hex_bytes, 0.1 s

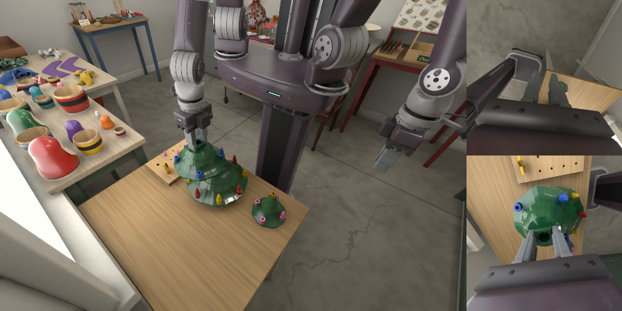R -102 415 475, -1 100 0, 63 1 78, 33. L 381 379 363, -1 100 1, -57 1 -82, 22. Base. Camera 1429, 1 70 71, 100 -1 0

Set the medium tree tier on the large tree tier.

78A88881A800800800FFF800800800800800800C48800800800
